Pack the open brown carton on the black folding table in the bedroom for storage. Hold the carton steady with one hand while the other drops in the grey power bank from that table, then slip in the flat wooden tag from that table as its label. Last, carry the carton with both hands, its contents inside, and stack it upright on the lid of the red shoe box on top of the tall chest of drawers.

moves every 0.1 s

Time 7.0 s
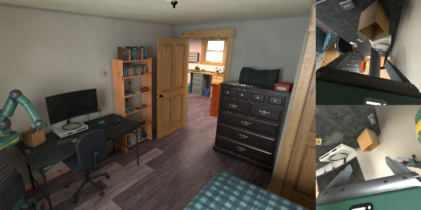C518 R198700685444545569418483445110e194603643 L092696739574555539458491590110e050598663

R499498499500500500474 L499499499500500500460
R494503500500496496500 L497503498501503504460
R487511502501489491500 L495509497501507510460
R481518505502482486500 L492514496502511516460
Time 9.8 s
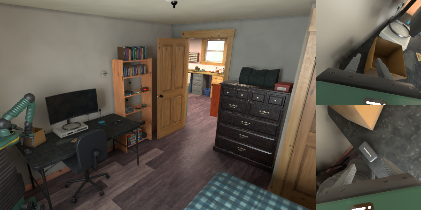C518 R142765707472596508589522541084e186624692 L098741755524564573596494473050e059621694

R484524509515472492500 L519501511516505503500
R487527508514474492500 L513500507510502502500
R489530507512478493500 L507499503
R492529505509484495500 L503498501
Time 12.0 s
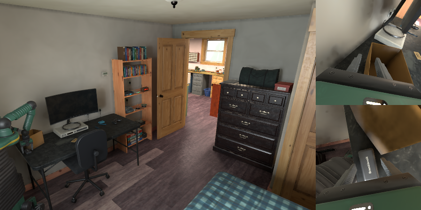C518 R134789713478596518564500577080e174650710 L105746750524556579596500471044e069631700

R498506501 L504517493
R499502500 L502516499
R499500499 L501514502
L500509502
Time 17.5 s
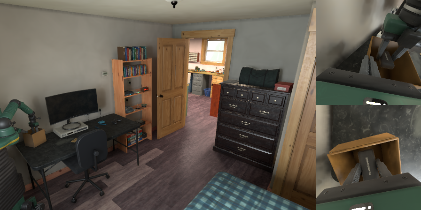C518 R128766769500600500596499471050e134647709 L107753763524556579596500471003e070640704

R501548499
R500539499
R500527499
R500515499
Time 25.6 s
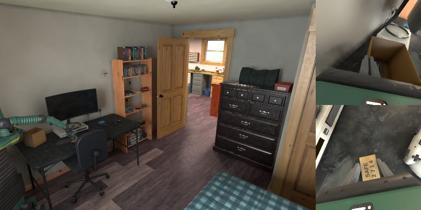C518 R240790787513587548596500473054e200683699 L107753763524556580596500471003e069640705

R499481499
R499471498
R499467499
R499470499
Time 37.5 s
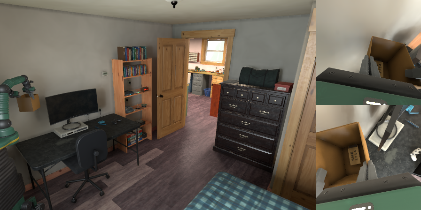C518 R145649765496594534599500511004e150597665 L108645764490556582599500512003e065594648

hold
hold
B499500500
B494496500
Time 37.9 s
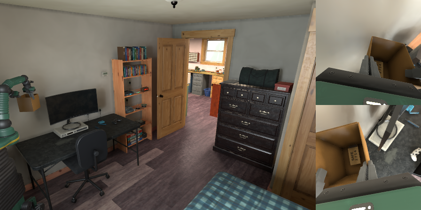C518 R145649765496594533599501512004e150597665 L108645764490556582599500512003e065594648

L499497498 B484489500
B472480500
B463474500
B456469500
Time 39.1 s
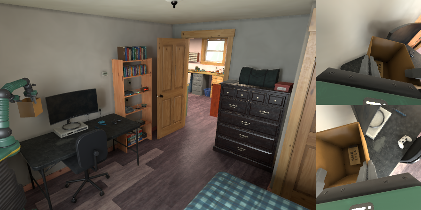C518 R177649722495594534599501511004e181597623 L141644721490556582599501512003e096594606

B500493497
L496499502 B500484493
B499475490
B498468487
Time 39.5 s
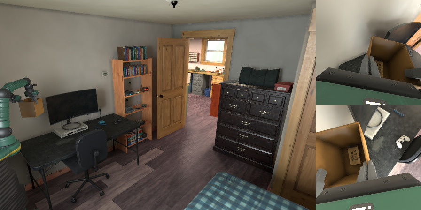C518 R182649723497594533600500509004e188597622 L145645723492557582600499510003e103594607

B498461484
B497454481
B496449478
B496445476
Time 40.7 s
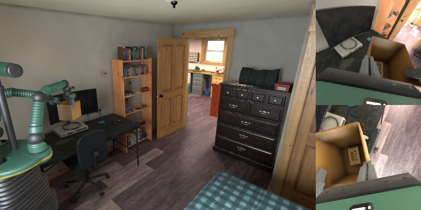C518 R290649699504594534599501487004e274597599 L253645707510556582599500488003e188594604

B495435472
B496438474
B496443476
B496448478
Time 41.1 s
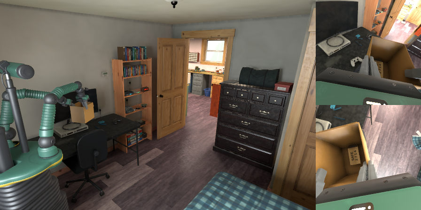C518 R332649682507594533598501478004e303597586 L297645693518556581598501478003e217594598

B497454480
B497460482
B498467485
B498474489
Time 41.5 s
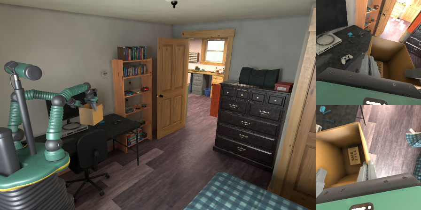C518 R355649670508594533596501473004e321597576 L321645683522556580596500473003e236594593

B499482493
B500490496
B501496498
B506494496
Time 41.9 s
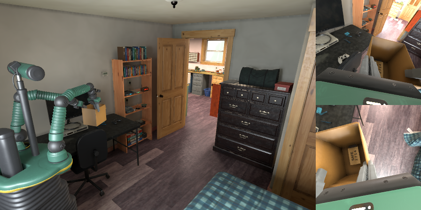C518 R362649667509594533596501471004e326597573 L328645680523556579596501472003e241594591

B513488492
B521480488
B529473483
B535466479
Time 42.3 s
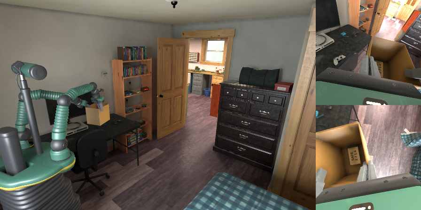C518 R373648669511594532595500468004e338597576 L339644684527556578595499468003e254594598

B540462476
B544459474
B546457472
B547455471
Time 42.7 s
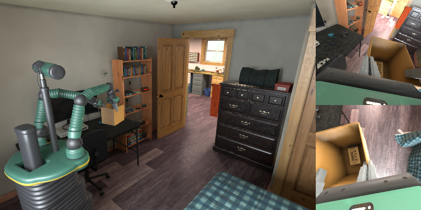C518 R409649671513594531592501460004e363597581 L377645688532556576592500461003e282594609

B547455472
B546457472
B544459473
B540462476
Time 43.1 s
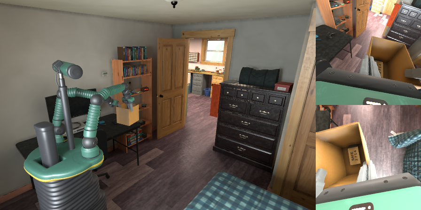C518 R440649670515594530589501454004e391597585 L409645690538556573589500454003e312594619

B535467480
B529473483
B522480486
B514487491
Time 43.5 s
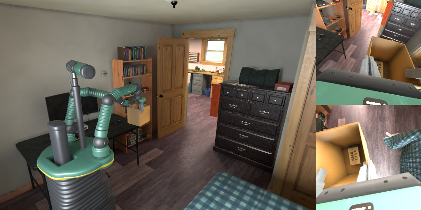C518 R468650668517594529585501448004e409597585 L439645689542556571586501448003e332594624

B506494496
B504498499
B507500500
B513499499
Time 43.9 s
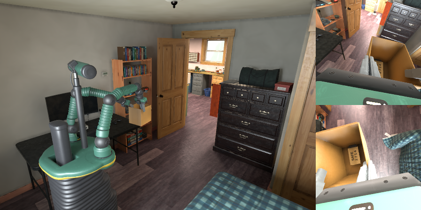C518 R470649668518594529585500447004e412597586 L440644690543556571585500448003e335594626

B520498498
B526497498
B532497498
B538497497
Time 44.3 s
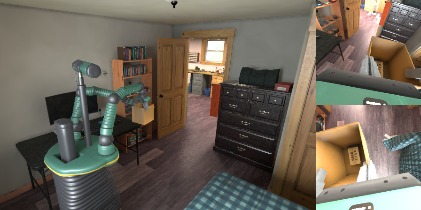C518 R477649675518594529585501447004e420597595 L447645697544556570585500447003e344594635

B543497497
B547496497
B552496496
B557496495
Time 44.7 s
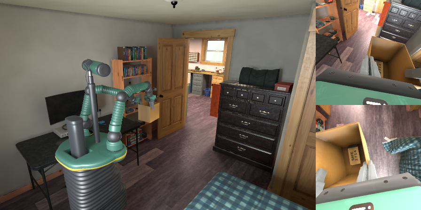C518 R493649690518594529584501446004e433597609 L463644712545556570584500446003e358594650

B560495495
B563494495
B566494495
B568494495
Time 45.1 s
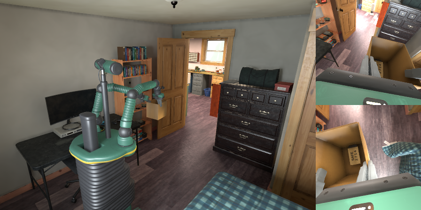C518 R510649706518594528583501445004e452597629 L481645729545556569584500445003e377594671

B570494494
B572494494
B572494495
B572494495
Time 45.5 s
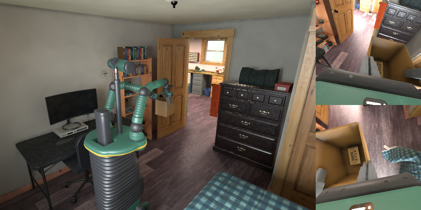C518 R536649730519594528582501443004e474597651 L508645753547556568582500443003e399594694

B572494494
B571494494
B569494494
B567494495
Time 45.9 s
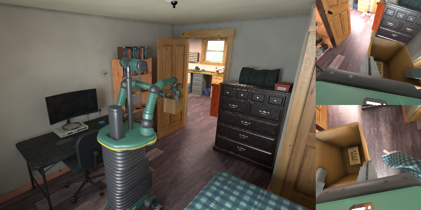C518 R560649750519594528581501442004e496597672 L532645774548556567581500442003e422594717

B564494495
B561495495
B558495495
B554495496
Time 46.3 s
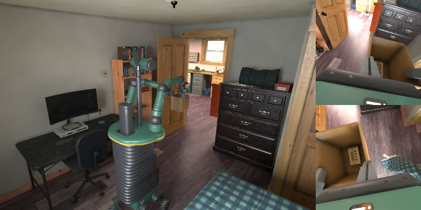C518 R581649767520594527580501440004e515597690 L553645792549556567581500441003e442594736

B550496497
B545497497
B540497496
B534497497
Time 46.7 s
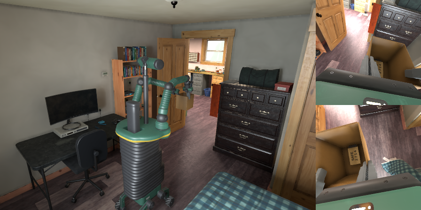C518 R596650781520594527580501440004e530597704 L569645805550556566580500440003e457594751

B529497498
B523498498
B517499499
B510499499
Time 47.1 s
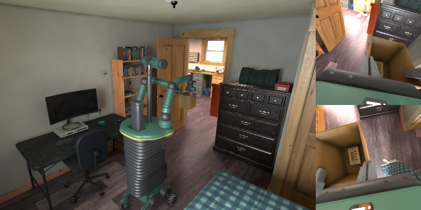C518 R605649787520594527579501439004e538597711 L577645812550556566580500439003e465594758

B504499500
B504499500
B510499499
B517498499
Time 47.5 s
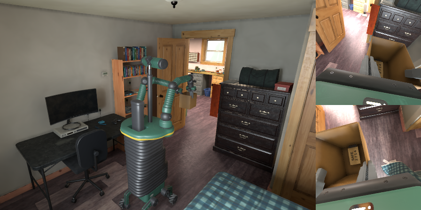C518 R605648787521594528579501439004e540597713 L578644812550556566579500439003e468594760

B525496499
B533494498
B540493498
B545493497
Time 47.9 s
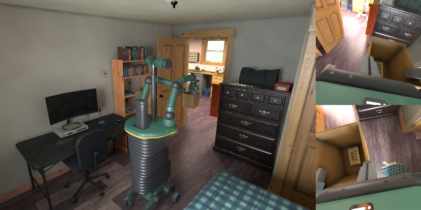C518 R615649795520594527579500439004e551597722 L588645820550556566579500439003e479594769

B551492497
B556491497
B560490497
B564490496
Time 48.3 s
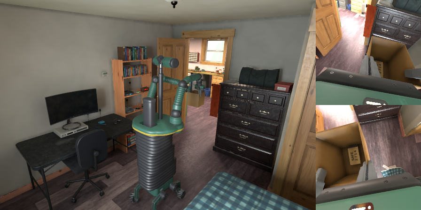C518 R637649810521594527578501438004e570597736 L610644836551556565579500438003e499594784

B567490496
B569489496
B569489497
B569489497
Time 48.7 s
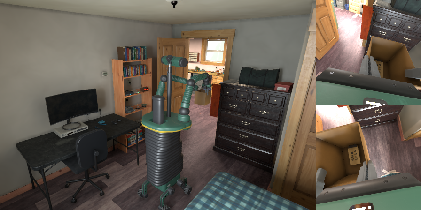C518 R663649828521594527578501437004e594597754 L636645854552556564578500437003e523594803

B569489496
B568489496
B565489496
B561490497
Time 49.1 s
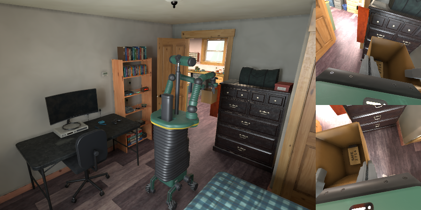C518 R688649845521594526577501436004e618597771 L661645871552556564577500436003e548594821

B557491497
B553492497
B548492497
B542493498
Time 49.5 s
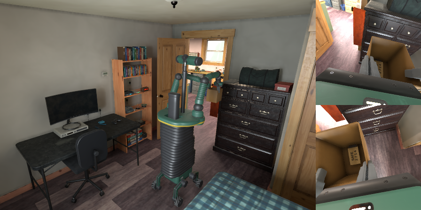C518 R706649856521594526576501435004e637597785 L679645882553556563577500436003e567594836

B535494498
B528496498
B520497499
B513498499
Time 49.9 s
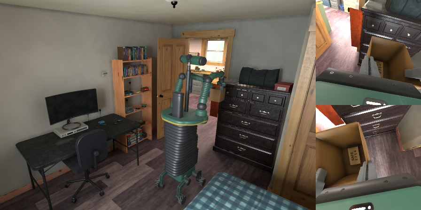C518 R719650865521594526576501435004e648597792 L693645891553556563576500435003e578594843

hold
B504497500
B509491500
B516483499
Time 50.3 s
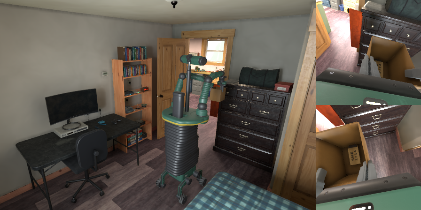C518 R720648865522594526576500435004e651597793 L694644892554556563576500435003e582594844

B522475499
B529468498
B535463498
B539459498
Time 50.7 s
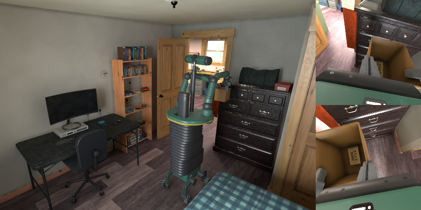C518 R740649865522594526576500435004e670597793 L714645891554556563576500435003e601594844

B542456498
B545454497
B546452497
B546452497
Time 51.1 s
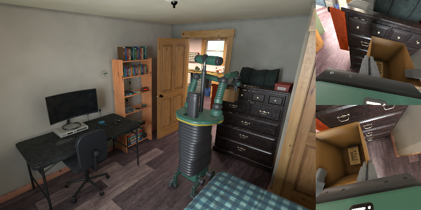C518 R769649862522594526575501434004e698597791 L743645889554556562575500434003e629594843

B545453497
B544455497
B540457498
B536462498
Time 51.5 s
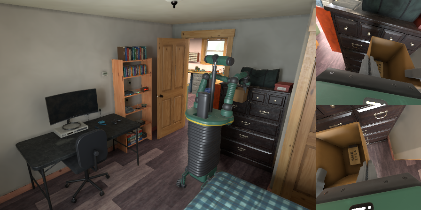C518 R798650860522594526575501433004e725597789 L772645887555556562575500434003e657594842

B531467498
B525474498
B519480499
B512488500
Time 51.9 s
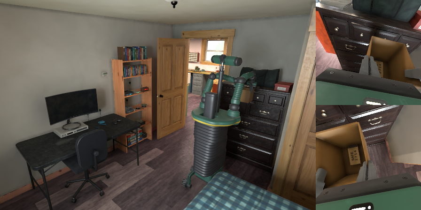C518 R815650858522594526574501433004e742597788 L790645885555556562574501433003e673594841

B505495500
hold
hold
hold
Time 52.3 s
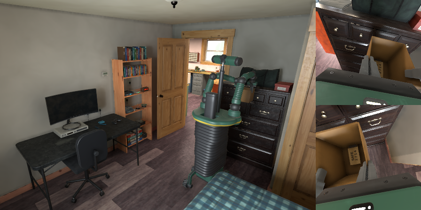C518 R815649859522594525574501433004e743597788 L790644885555556562574500433003e675594841

hold
hold
hold
hold
